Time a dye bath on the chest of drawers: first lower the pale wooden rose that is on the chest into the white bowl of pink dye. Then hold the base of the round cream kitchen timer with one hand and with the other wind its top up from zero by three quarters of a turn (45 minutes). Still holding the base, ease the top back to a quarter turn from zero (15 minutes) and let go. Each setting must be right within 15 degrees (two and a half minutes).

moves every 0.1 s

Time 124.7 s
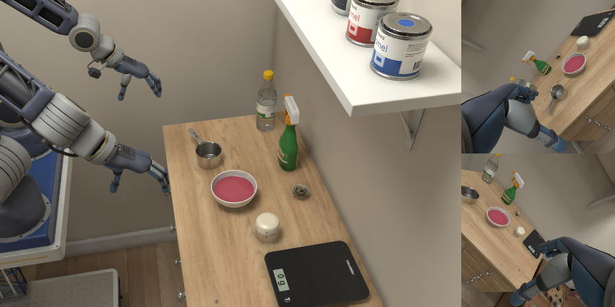C542 R454668418500600500598500519081t513490603i518589604m503590605r489590602e362584436 L440679513500600500402500481081t513510603i518411604m503411605r489410602e349584499

R499499500 L499499500
R499501500 L499501500
R499505500e500506500 L499505500e500506500
R499511500e499513500 L499511500e499513500
R499517500e499519500 L499516500e498519500
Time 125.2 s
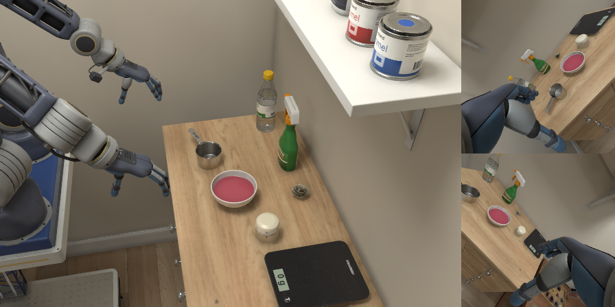C542 R454670418500600500598500519081t513490603i518589604m503590605r489590602e362587436 L440682513500600500402500481081t513510603i518411604m503411605r489410602e349587499

R499521500e500521500 L499521500e500521500
R498525500e502521499 L499526500e503521500
R498525499e502520499 L499525499e503520500
R499522499e501520500 L499521499e501520500
R499519500e500520500 L499519500e499520500
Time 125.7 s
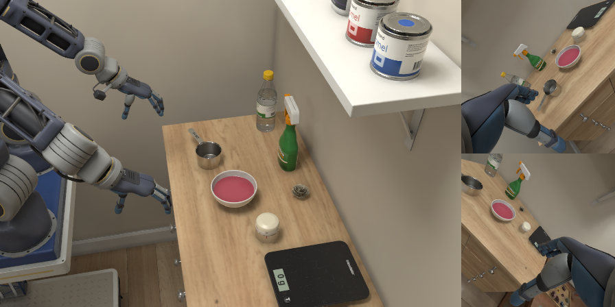C542 R454685418500600500598500519081t513490603i518589604m503590605r489590602e363598436 L440696513500600500402500481081t513510603i518411604m503411605r489410602e350598499

R499519500e500520500 L499520500e500520500
R499520500e500520500 L499520500e500520500
R499519500e500520500 L499519500e499521500
R499518500e499521500 L499518500e499521500
R499519500e499521500 L499519500e499521500
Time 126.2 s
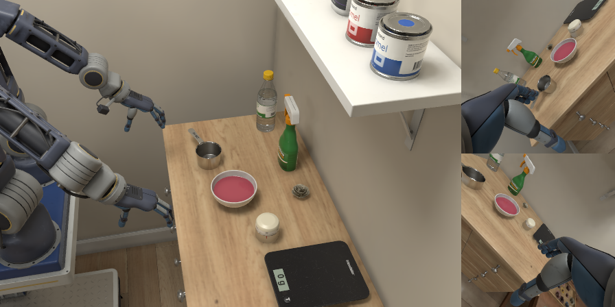C542 R454696418500600500598500519081t513490603i518589604m503590605r489590602e363609436 L440707513500600500402500481081t513510603i518411604m503411605r489410602e350609499

R499521500e500521500 L499521500e500521500
R499521500e501521500 L499521500e500521500
R499520499e500521500 L498520500e500521500
R499519499e500520500 L499519500e499521500
R499519500e499521501 L499519500e499521500
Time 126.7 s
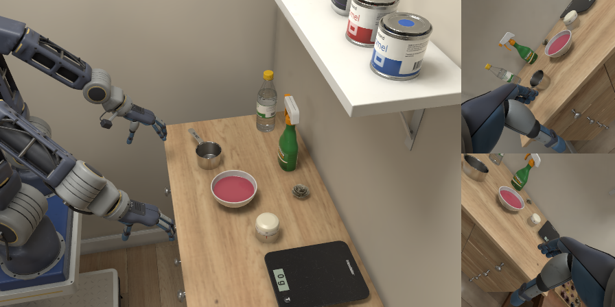C542 R454707418500600500598500519081t513490603i518589604m503590605r489590602e363621436 L440718513500600500402500481081t513510603i518411604m503411605r489410602e350621499

R499517500e498521501 L499518500e498521499
R499513500e496521501 L499514499e495521499
R499508500e498514501 L499508500e496514499
L499502500
hold
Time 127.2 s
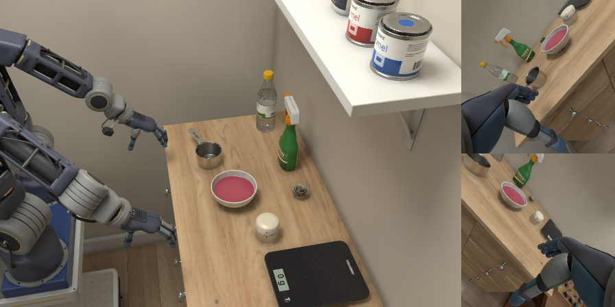C542 R454712418500600500598500519081t513490603i518589604m503590605r489590602e362629436 L440723513500600500402500481081t513510603i518411604m503411605r489410602e348629499

hold
hold
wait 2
Rr500497501
Ri501500500m501500500r500480499
Ri502500500r501451484
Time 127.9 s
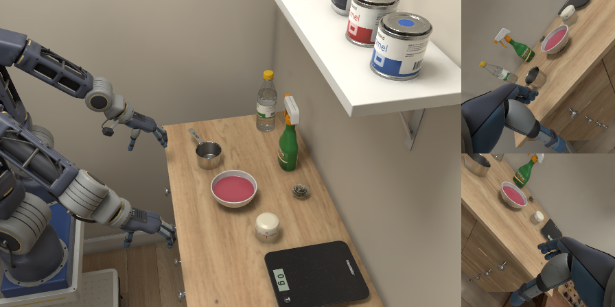C542 R454712418500600500598500519081t513490603i518589604m504590605r489575603e362629436 L439724513500600500402500481081t513510603i518411604m503411605r489410602e349629499

Rm502500500r502450462
Rr502469458
hold
Rr500501489
Rr500501495
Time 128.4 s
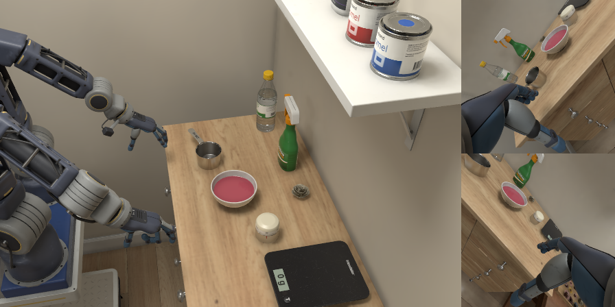C542 R454713418500600500598500519081t513489603i520589604m505590605r491533558e362629436 L439724513500600500402500481081t513510603i518411604m503411605r489410602e349629499

R500500501
R505500504
R512501509t500501500m500499500
R521502515
R529502521t500501501i500499501m500498500
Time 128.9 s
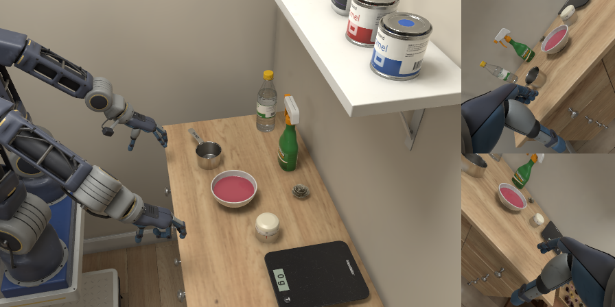C542 R462713423500600500598500519081t513490603i520589604m505589605r491534556e367629436 L439724513500600500402500481081t513510603i518411604m503411605r489410602e349629499

R536503526m500499500
R541504529m500499500
R543504531
R543504531t500501500i500501500m500499500
R543504531
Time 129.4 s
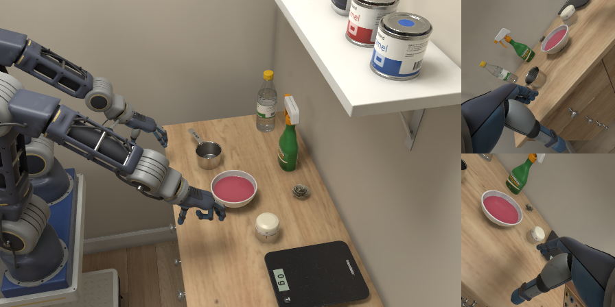C542 R485716439499600500598501519081t513492604i520587605m505587605r491534556e387630435 L439724513500600500402500481081t513510603i518411604m503411605r489410602e349629499

R542504531t500501500i501500500m500499500
R542503531i500499500m500499500
R543503530t500501501m500498500
R543504530
R542504530i500499500
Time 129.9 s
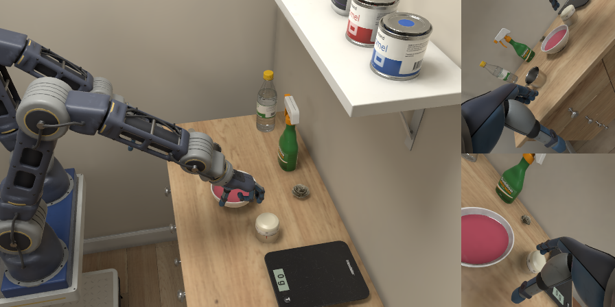C542 R509719455499600500598501519080t513492604i520586605m505585605r491534556e409637440 L440724513500600500402500481081t513510603i518411604m503411605r489410602e349629499

R542504530t500502500
R542504530t500501500i500499500m500499500
R543504531
R543504530t500502500i500499500m500499500
R542504530t500501500m500499500
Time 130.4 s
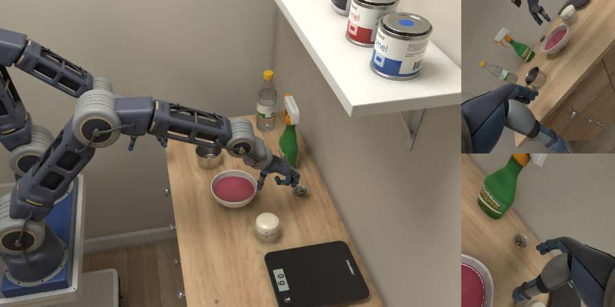C542 R534721472499600500598501519076t513495604i520584605m505584605r491534556e429651451 L439724513500600500402500481081t513510603i518411604m503411605r489410602e349629499

R541503529t500502500i500499500m500499500
R537503527m500498500
R530502521
R520500514
R512500509
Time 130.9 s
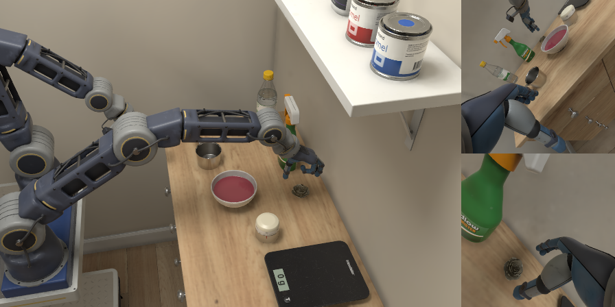C542 R550723483499600500598501519073t513497604i520583605m505583605r491534556e445671458 L439724513500600500402500481081t513510603i518411604m503411605r489410602e348629499

hold
hold
R499498500
hold
R499500500i500499500
R499506500
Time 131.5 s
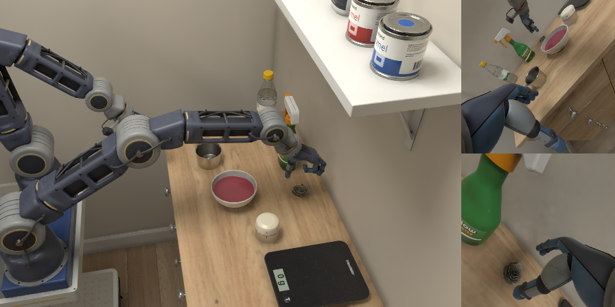C542 R551723484500600500598500519073t513497604i519582605m505583605r491534556e447674459 L439724513500600500402500481081t513510603i518411604m503411605r489410602e349629499

R499515500t500502500m500499500
R499525500t500503500r500500499
R499529500i500498500r501500500
R499528500t500502500m500498500r500500499
R499523500t500503500i500496500m500495500r500500501
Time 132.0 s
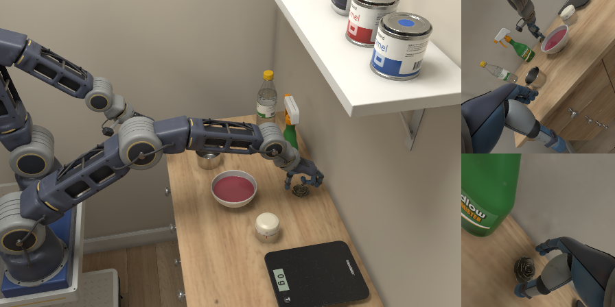C542 R551736484500600500598500519068t513500604i519580605m505581605r492534555e448676460 L439724513500600500402500481081t513510603i518411604m503411605r489410602e349629499

R498515500i501500500m500498500r500500499
R499508500i501499500m500499500r500500501
Rt500502500i500499500m500499500r500500499
R499500499t499500500i500499500r500500501
Rt500502500i500498500m500498500
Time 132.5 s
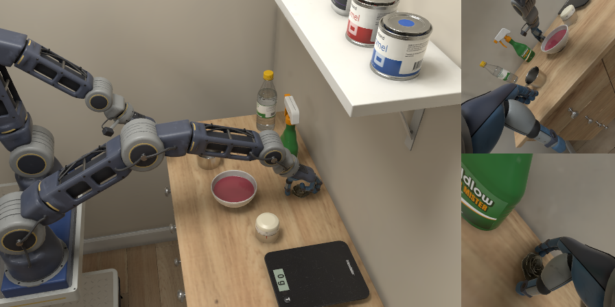C542 R551741484500600500598500519063t513503604i520578605m505578605r492534555e448677460 L439724513500600500402500481081t513510603i518411604m503411605r489410602e349629499

Rt500511500i500488500m500488500
Rm500488500
Rt500501500i500501500m500499500
Rt500501500i500502500m500501500r500500499
Rt500503500i500500499r500500498
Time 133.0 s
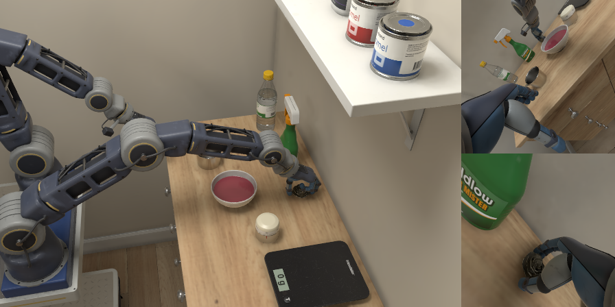C542 R551741484500600500598500519050t513509605i520572606m505571605r492534556e448677460 L439724513500600500402500481081t513510603i518411604m503411605r489410602e349629499

Rt500503500i500498500m500498500r500500498
Ri500499500
Ri500499500r500500499
hold
Rt500502500
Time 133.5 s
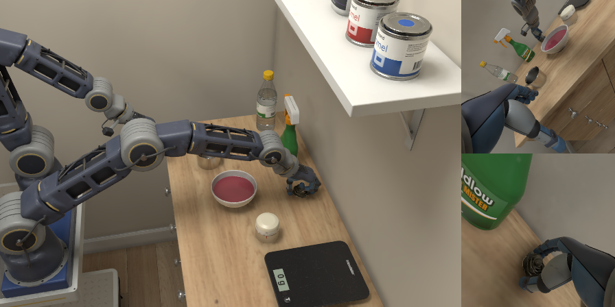C542 R551741484500600500598500519047t513510605i520570605m505570605r492534554e448677460 L439724513500600500402500481081t513510603i518411604m503411605r489410602e349629499

hold
hold
R499498500
R498498500
hold
hold
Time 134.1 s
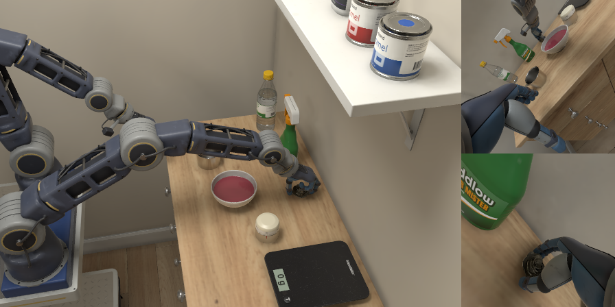C542 R551741484500600500598500519047t513510605i520570605m505570605r492534553e448677460 L439724513500600500402500481081t513510603i518411604m503411605r489410602e349629499

R499494499
R498489499
R495482499
R491476499
R485471499500501500500
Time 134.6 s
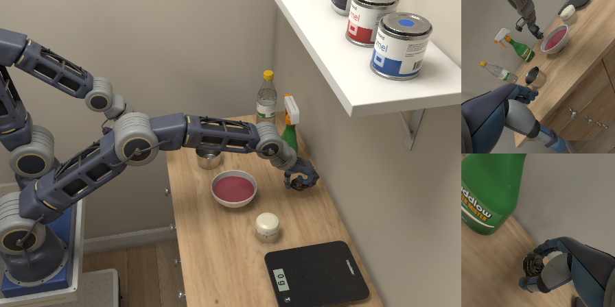C542 R548733484500600500598500519047t513510605i520570605m505570605r492534553e446672459 L439724513500600500402500481081t513510603i518411604m503411605r489410602e349629499

R477469498500502500500
R469472497500504500500
R462478496500506500500
R457487495500509500500
R453494495500511500500
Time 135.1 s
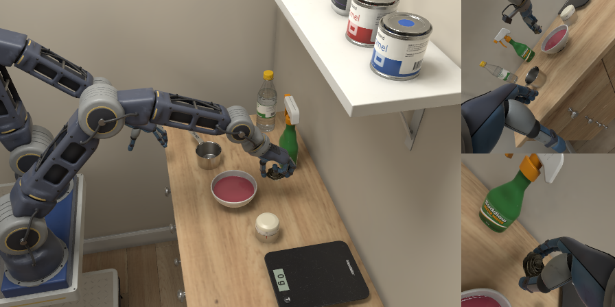C542 R529722482501600501600499507047t513510605i520570605m505570605r492534553e429654461 L439724513500600500402500481081t513510603i518411604m503411605r489410602e349629499

R451497495500512500500
R451498495500512501500
R456499496499511501500
R464499496499510500500
R474499497500507500500
